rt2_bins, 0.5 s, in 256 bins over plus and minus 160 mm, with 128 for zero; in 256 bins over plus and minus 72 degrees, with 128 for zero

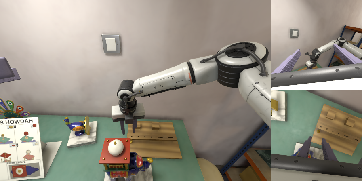R 512 -78 152, 12 -1 -99, -9 -100 0, 38. L 379 143 550, 51 -86 -7, -78 -49 38, 128. Base. Camera 156 -22 633, 80 -21 -56, -25 -97 0

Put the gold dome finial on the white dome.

0 145 120 81 129 140 108 179 128 128 128 128 128 128 0 128 128 128
